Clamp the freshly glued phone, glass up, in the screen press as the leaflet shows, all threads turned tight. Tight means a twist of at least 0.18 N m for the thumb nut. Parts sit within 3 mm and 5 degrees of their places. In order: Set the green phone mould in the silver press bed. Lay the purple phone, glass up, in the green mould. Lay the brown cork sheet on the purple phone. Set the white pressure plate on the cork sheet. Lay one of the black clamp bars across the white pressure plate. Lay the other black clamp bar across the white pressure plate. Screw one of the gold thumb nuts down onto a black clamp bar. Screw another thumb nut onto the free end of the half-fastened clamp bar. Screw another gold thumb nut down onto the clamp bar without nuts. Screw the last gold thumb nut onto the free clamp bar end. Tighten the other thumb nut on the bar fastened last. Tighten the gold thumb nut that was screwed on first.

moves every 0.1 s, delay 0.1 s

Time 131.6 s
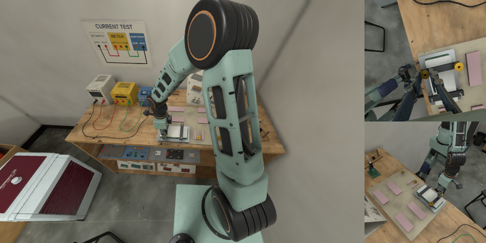C551 R473657345500600500513501599025e514519307

R499500500500555500500
R499500500500554500500
R499499500500555500500
R499499500501556500500
R499499500501556500500
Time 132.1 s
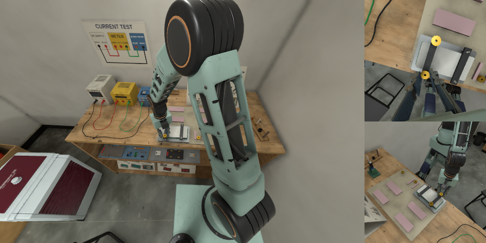C551 R473657345500600499592500539025e506519301

R499499500500555501500
R499499500500555501500
R499499500500555501500
R499499500500555500500
R499499500500555500500
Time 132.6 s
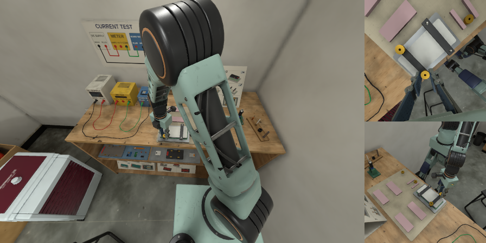C551 R473657345500600500586500448025e498519296

R499499500500555500500
R499499499500556500500
R499499499500555500500e482504487
R499499499500555500500
R499499499500554500500
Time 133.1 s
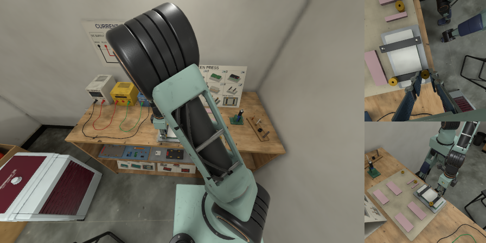C551 R473657346500600500487500401025e490521290

R499499499500556500500
R498499498500556500500
R498499498500551500500
R498499498500532501500
hold
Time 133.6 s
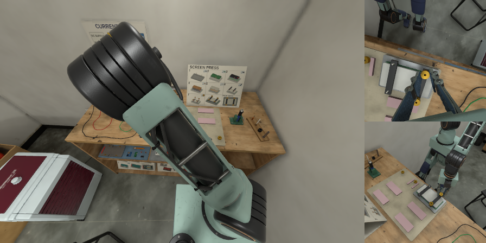C551 R473657346501600500412501452025e480525284

hold
R498499498499500500500
hold
hold
R500500500500500500500
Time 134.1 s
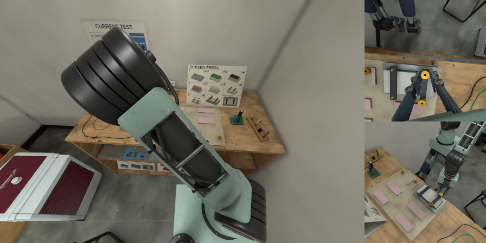C551 R473657346501600500405501469025e480525283

hold
hold
hold
R500500500500500500500
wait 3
R500500500500495500510
R499500499500475500508
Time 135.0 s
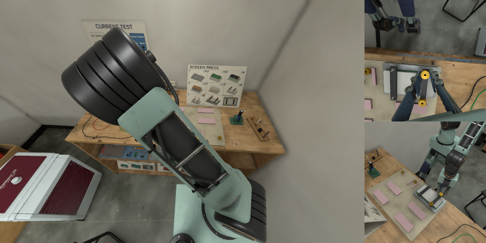C551 R473657346501600500405501469025e480525284

R498499498500455500500
R500499499500445500500
R501500500500445500500
R501500500500445500500
R500500500500445500500
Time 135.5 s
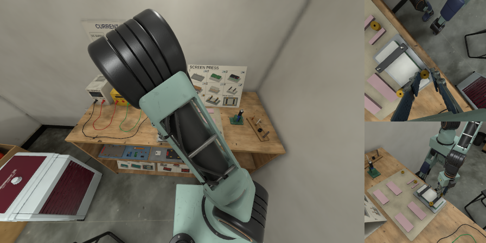C551 R473657345500600500463500407033e487522288

R500500500500446500500
R500500500500445500500
R500500500500445500500
R500500500500445500500
R500500501501445500500
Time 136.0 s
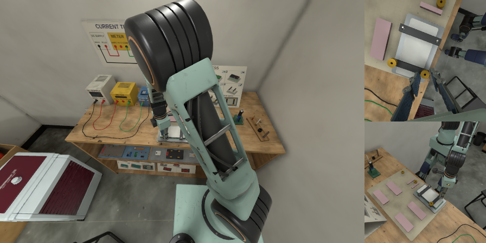C551 R473657345500600500562500421033e495519294

R501500501501445500500
R501500500500445499500
R500500500500445499500
R500500500500446499500
R501500500500444500500
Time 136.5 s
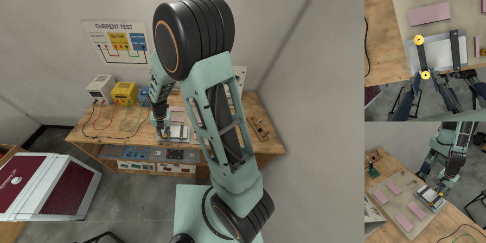C551 R473657346500600500599500514033e503518299

R501500500499445500500
R500500500500445499500
R500500500500444499500
R500500500500445499500
R501500500500445500500
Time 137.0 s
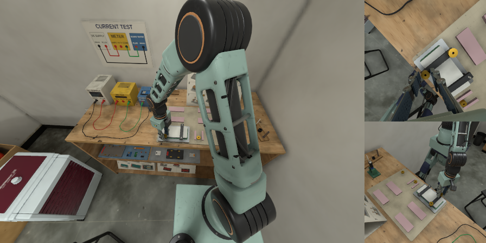C551 R473657346501600500537500593033e511519304

R500500500500453500486
R500500500500491500500
R499501500499532500500
R499500500500552501500
R499500500500556501500
